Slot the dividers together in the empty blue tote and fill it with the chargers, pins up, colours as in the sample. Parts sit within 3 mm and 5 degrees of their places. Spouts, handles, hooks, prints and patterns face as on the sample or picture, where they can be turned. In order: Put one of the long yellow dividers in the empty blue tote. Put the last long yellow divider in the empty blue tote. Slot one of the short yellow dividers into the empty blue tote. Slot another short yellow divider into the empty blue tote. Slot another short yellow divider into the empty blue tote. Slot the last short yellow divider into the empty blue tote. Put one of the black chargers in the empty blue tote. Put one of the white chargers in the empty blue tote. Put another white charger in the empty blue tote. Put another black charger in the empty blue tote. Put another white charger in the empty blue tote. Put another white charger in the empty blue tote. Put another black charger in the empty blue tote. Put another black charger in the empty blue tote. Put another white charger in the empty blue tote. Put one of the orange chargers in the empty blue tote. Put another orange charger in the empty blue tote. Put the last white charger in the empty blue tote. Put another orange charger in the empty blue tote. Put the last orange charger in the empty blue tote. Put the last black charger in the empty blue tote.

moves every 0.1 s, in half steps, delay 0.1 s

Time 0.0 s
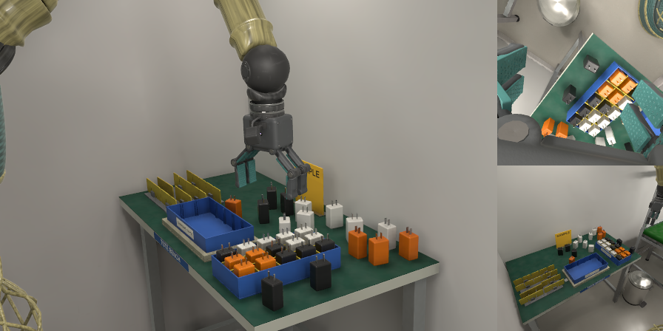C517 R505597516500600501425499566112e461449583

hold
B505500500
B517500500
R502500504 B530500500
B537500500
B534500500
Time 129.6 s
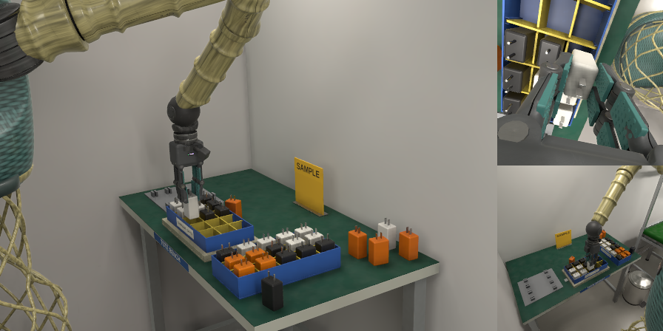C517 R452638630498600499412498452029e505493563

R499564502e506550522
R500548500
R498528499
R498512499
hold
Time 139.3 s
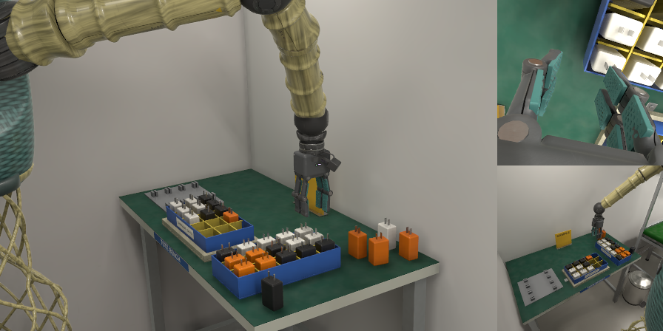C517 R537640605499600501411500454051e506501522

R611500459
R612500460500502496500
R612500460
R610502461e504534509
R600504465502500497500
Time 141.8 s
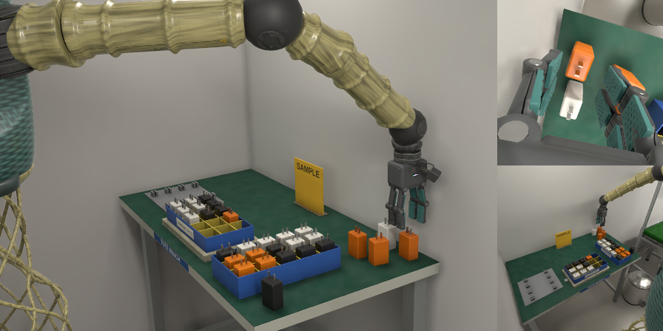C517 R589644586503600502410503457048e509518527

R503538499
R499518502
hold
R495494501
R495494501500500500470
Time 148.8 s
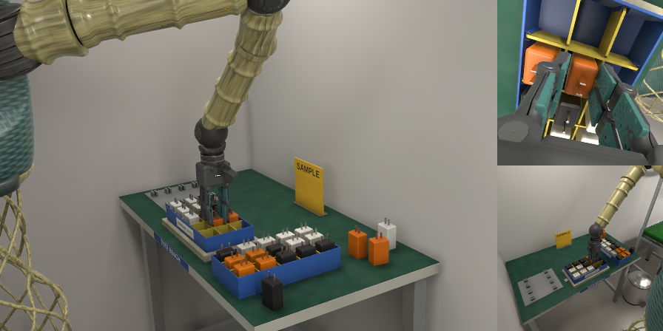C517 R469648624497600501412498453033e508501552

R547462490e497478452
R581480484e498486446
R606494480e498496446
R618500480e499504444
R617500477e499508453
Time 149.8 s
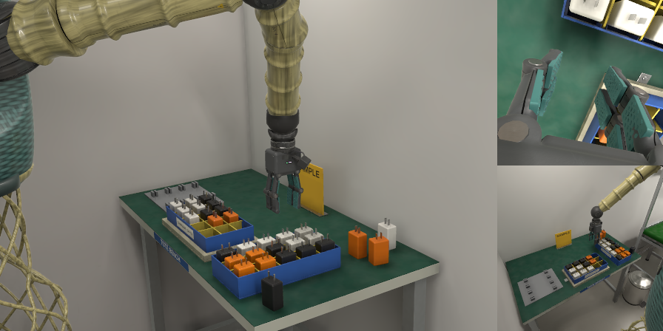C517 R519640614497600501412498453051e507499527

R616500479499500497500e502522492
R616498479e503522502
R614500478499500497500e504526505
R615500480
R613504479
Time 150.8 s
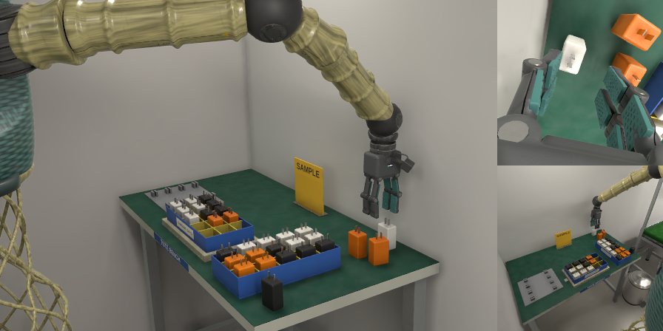C517 R578642602498600501412498453051e509515532

hold
R496498502499500497500
hold
hold
hold
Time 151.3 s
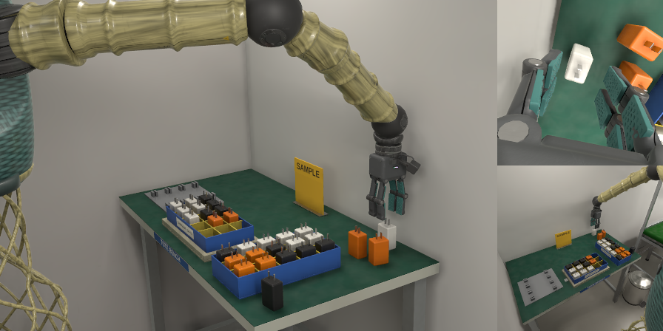C517 R580643601499600500412500452051e509516533

hold
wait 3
R499522502500504500500
R499544502500506500500
R499548502500504500500
R499534502
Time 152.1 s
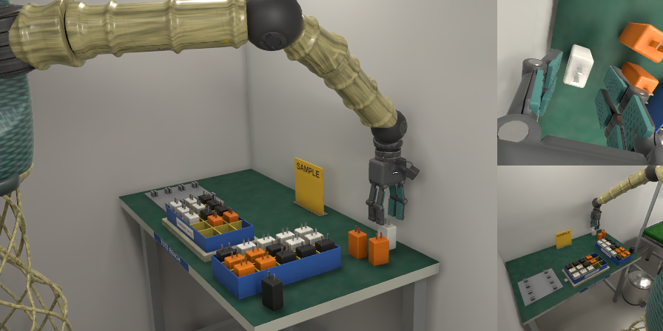C517 R580648601499600500411499455051e509519536

R498516499
hold
R497498501
R499498502500500500466
hold
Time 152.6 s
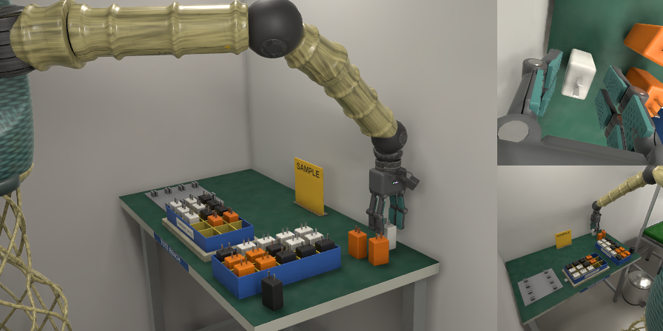C517 R580653601499600501411499455051e510522538

hold
hold
hold
hold
R497470501
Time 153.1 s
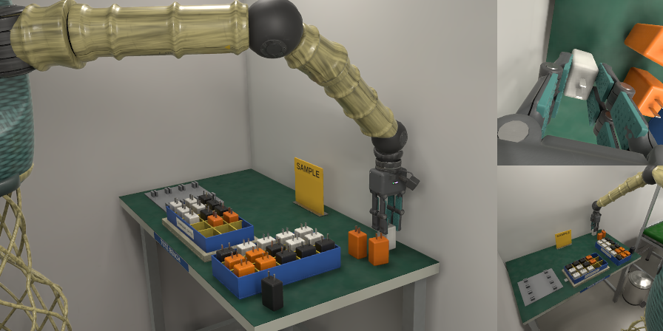C517 R581653601499600500411499455029e510522538

R493442501e497462473
R475416504e494446455
R450404506e491434447
R422414511e489436443
R400438514
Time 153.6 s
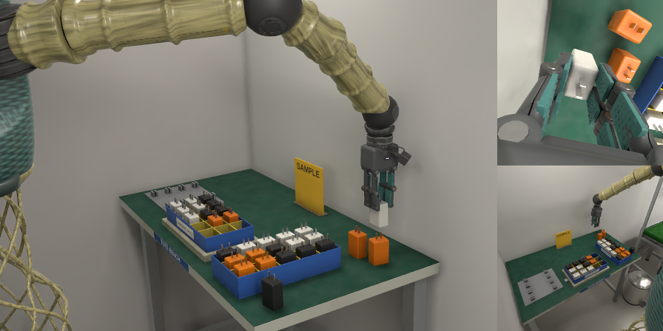C517 R573634602500600501411500455029e508510529

R385464515
R380478517e489466464
R378490516499498502500e491476472
R378496516e492478482
R379498518e494482490
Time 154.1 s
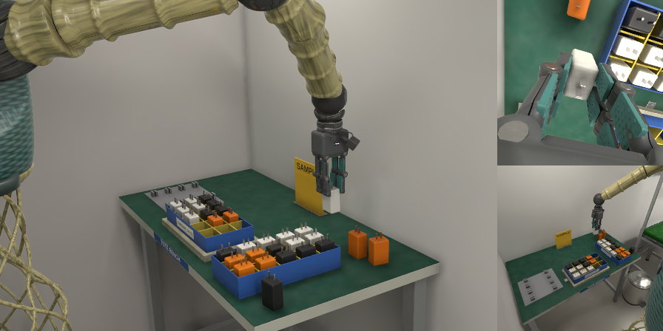C517 R542627606500600501411500454029e505499517

R377498517e496484495
R377498518e497480505
R378498516e499484511
R378498516501498503500e500486516
R377498518e501486526
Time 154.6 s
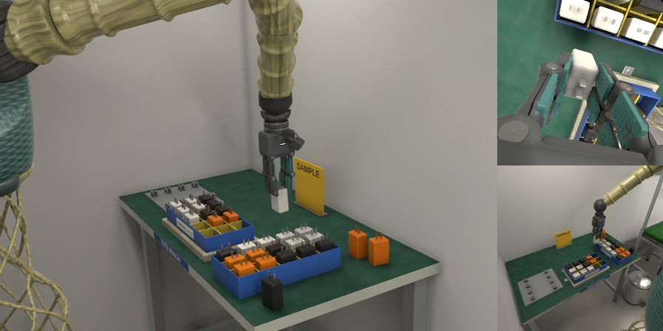C517 R506627611499600501411500454029e504493518

R379498518e503486536
R380500517e504490541
R380500517500498500500e505492551
R383504516e506496559
R393512515e507506561
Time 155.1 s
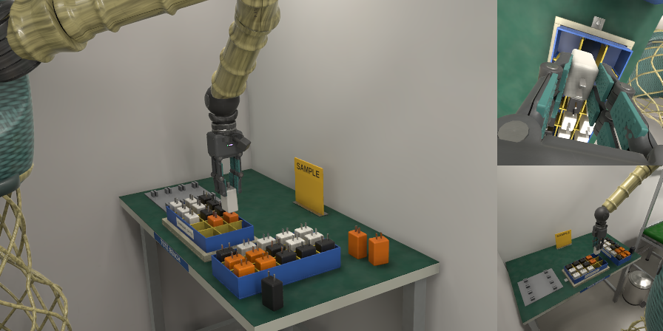C517 R476627616500600501412500453029e505490528

R408522512
R439530509
R469532505
R490520501
hold
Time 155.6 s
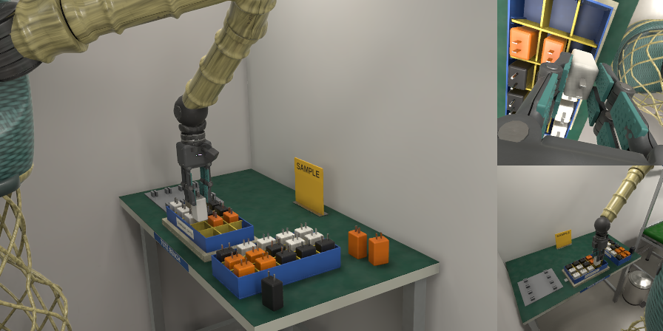C517 R459634618499600500412500453029e506493544

hold
R497498501
hold
hold
hold
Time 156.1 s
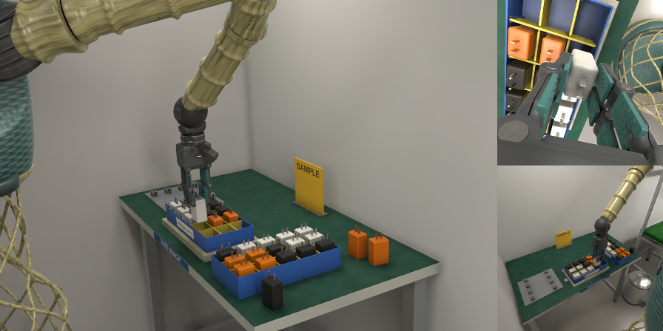C517 R458634618499600501412500453029e507494544

hold
R500500500
hold
R500500500
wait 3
R499524502498500503500
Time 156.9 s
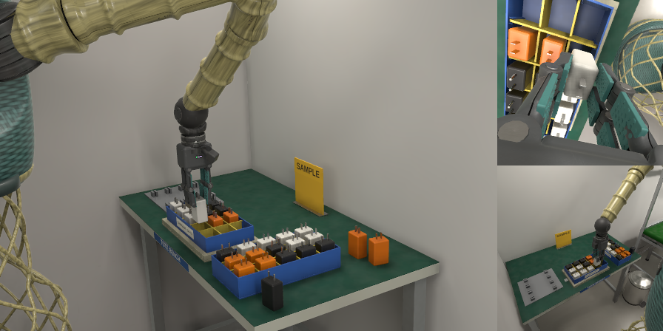C517 R459634618499600501412500453029e507494544

R499550502496500507500e507534525
R502564501e509546521
R502562501
R498548499
R497528501
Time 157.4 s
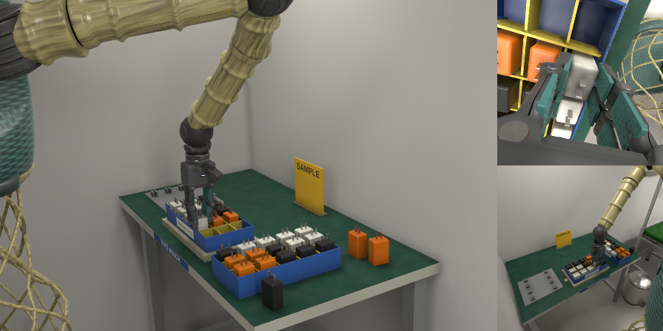C517 R459649618496600499412496453029e508503550

R497512501
hold
hold
R500502500502500501510
R500502500500500500504
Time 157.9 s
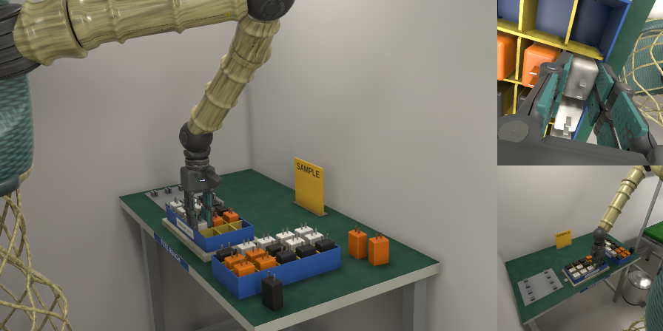C517 R459651618496600499412496453034e508505552

R500498500500500500500
hold
R500496500
R498490499
R498470499
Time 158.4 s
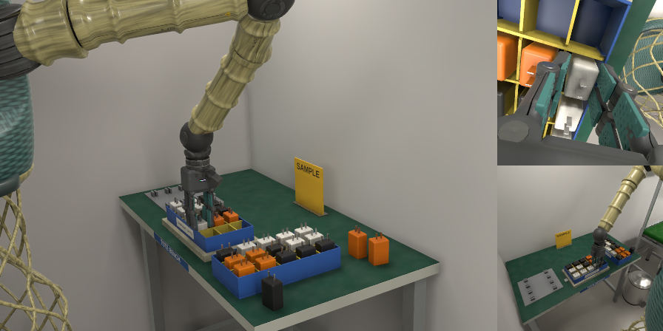C517 R459650618496600499412496453033e508505551

R503452499500500500518e497468473
R526452494e496468459
R557466484e496472442
R589482477e497478429
R609494470e495490428
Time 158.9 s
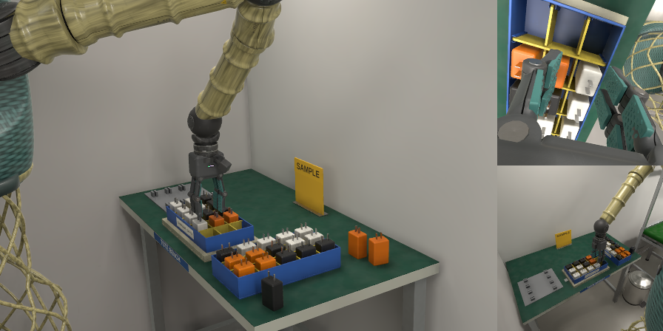C517 R468640616496600500412496453051e507497542

R617498468499502497500e495496433
R616500470e495502435
R616498470e494506441
R617500468499500497500e494506450
R618500471e495510460
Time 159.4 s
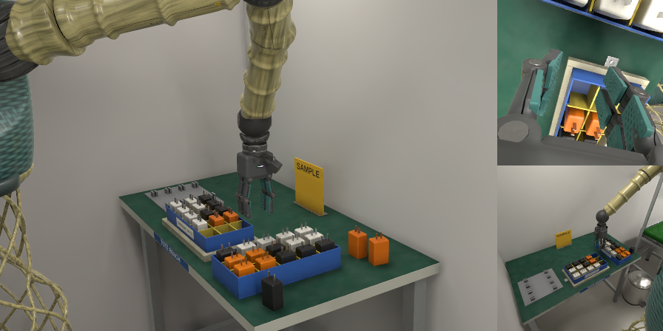C517 R500640607496600500412497454051e506497523

R616500470500502496500e496514466
R617502468e498514476
R617500468e499518481
R618500471e501522487
R615502471
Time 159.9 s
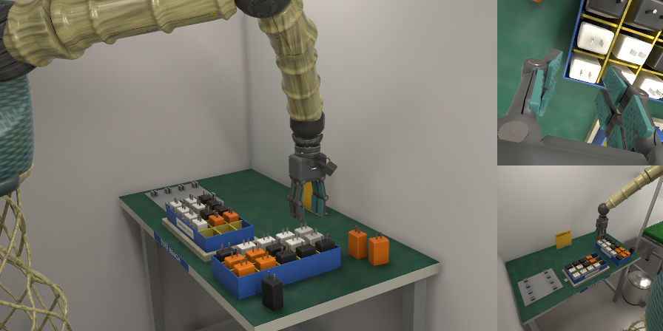C517 R533640598498600500411498454051e505501514

R605506473
R593506477500502496500
R568508481
R543508490e503516506
R520506497
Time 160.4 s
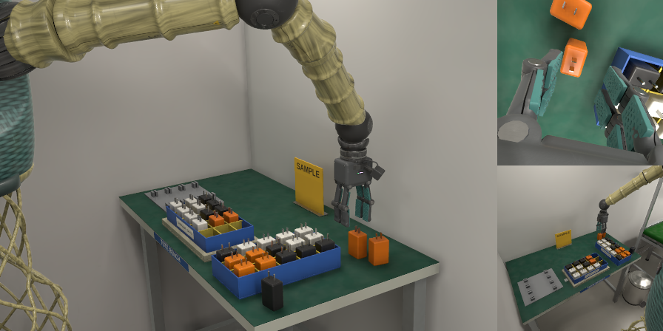C517 R558642591499600500411499455051e506506515

hold
hold
R497498501
hold
hold
R497522501500498500500
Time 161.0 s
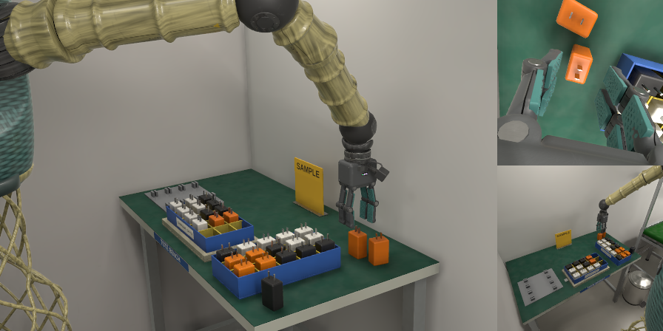C517 R560643591499600500411500455051e506508516

R499544502
R499546502
R499534502
R498518499
hold
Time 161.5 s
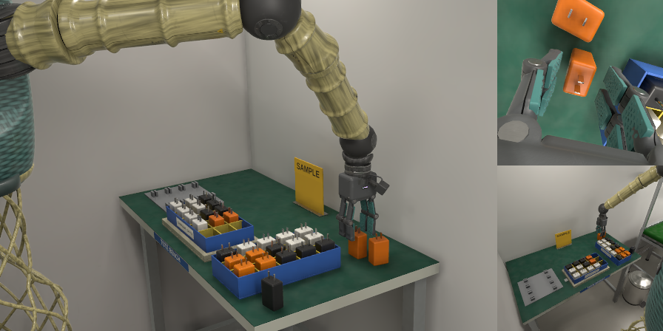C517 R560652591499600500411499454051e508512521

hold
R499498502500500500466
hold
hold
hold
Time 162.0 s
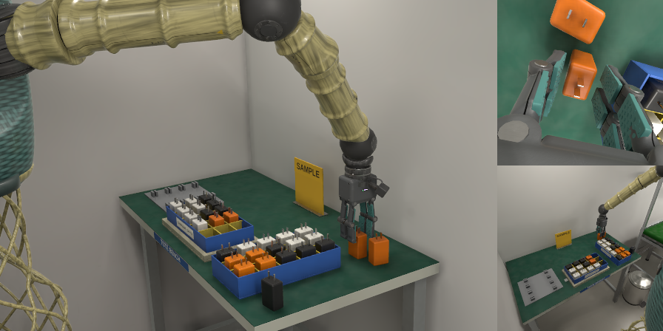C517 R560653591499600500411499454029e508512521

R497498501
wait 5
R497496501
hold
hold
hold
R499472502
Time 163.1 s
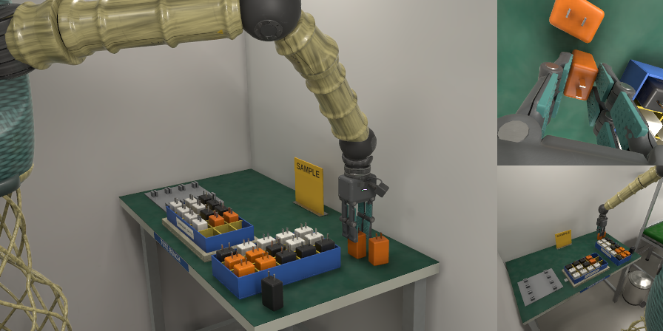C517 R560653591499600500411499454029e508512521

R495446501e492474470
R478420506e488466456
R458410513
R433418524
R410438532e486462471
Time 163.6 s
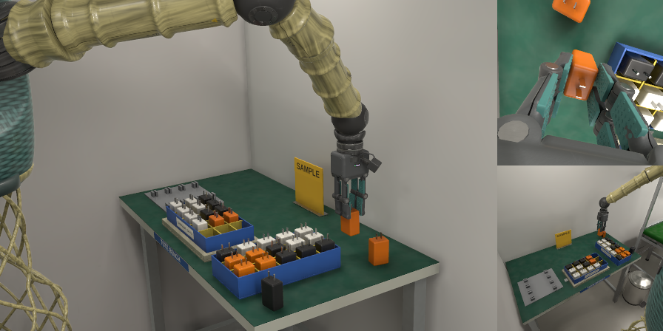C517 R554635593500600501411500454029e505504513

R399458537e491474483
R391474537499498502500e495478497
R389486538e499478511
R389496538e502482522
R390498539e503482527
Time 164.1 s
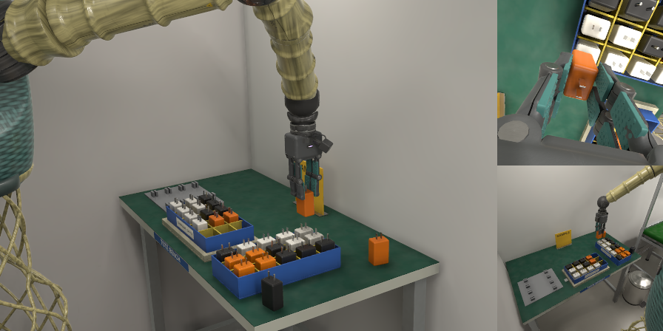C517 R525627603500600500411500454029e503496510

R389500538e505484535
R389504538e507484545
R391508537502498501500e507488557
R402516534e508494555
R417520529e508502555
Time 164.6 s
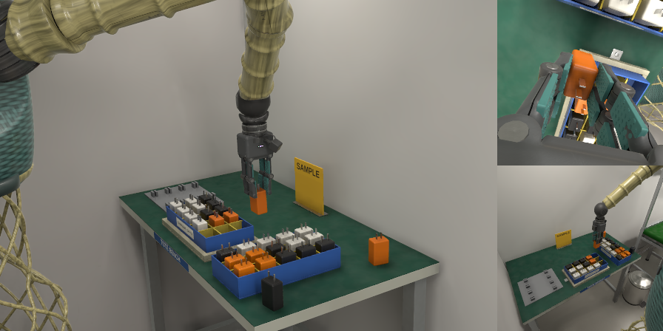C517 R496628613500600501412500453029e504491521

R444526517
R472526509
R488516505
R496504502
hold
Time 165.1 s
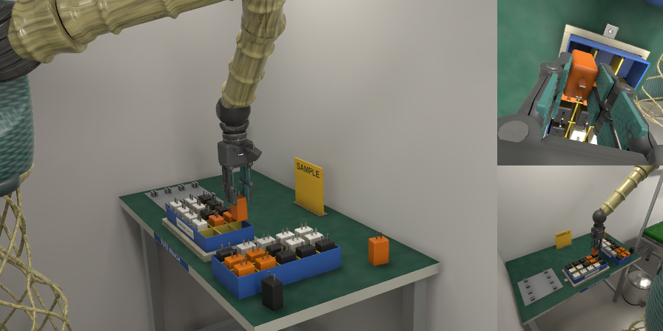C517 R485634617499600501412500453029e506493532

hold
R500524500498500503500
R502552501497500505500e508530530
R503564502e509538533
R502562501e507536532
R498548499e505528528
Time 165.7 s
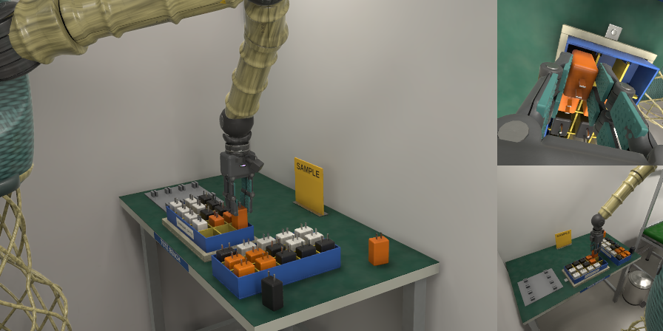C517 R486643617497600499412497453029e507498537

R498530499e504516514
R497512501e501510505
hold
hold
hold
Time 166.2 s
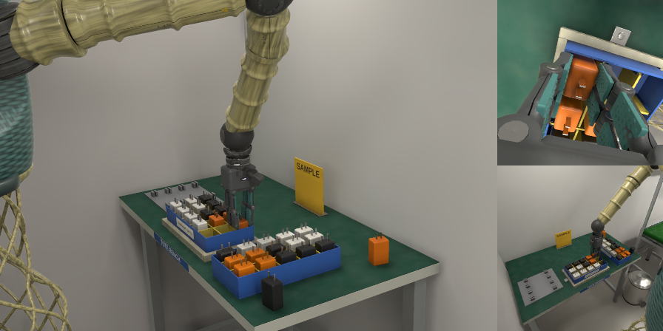C517 R486651617498600500412498453029e508502541

R498502499499500502510
R500500500499500502504
hold
R499498502
R496496500
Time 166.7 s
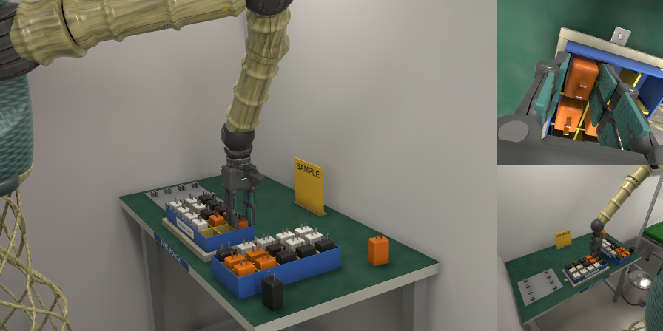C517 R486650617497600499412497453033e508502541

R498490499
R500470500500498500500
R508450498500494500518e495474469
R538444482500482500500e492472440
R571452469501468498500e490478428
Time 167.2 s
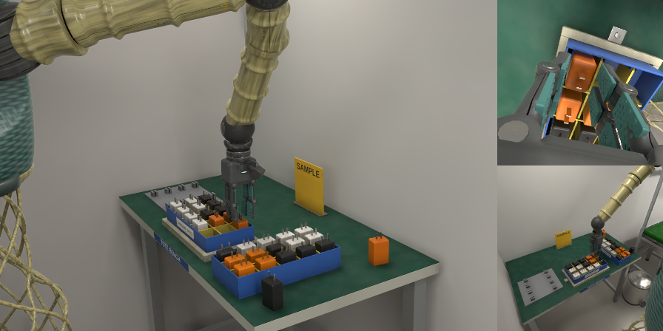C517 R487644616497600499413497451038e507498538

R594470459503458499500e490494428
R606488455502450501500e492506433
R610498452500442500500e493514443
R610500452501438498500e494518450
R612498453501436498500e495522453
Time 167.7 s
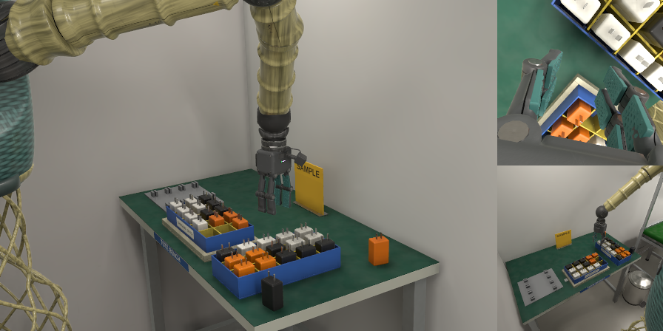C517 R512637605497600500441498420051e505497518

R610498452501434498500e495524460
R610500452501436498500e496522470
R610502452502438497500e498526478
R610504452502440497500e501526487
R609504454501446498500e502524497
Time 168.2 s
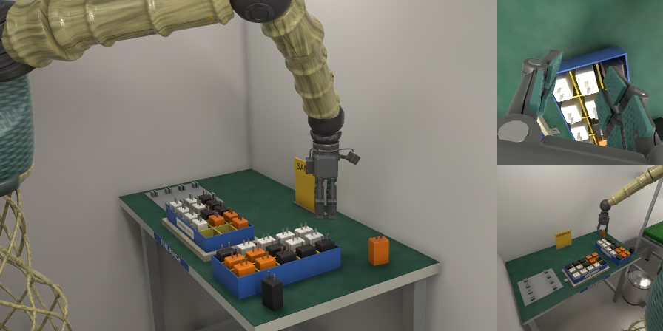C517 R543638592498600500497500400051e504504508

R600510458499454497500e504526505
R587514464499464497500
R562518476499480497500
R536520486499492497500
R515512495
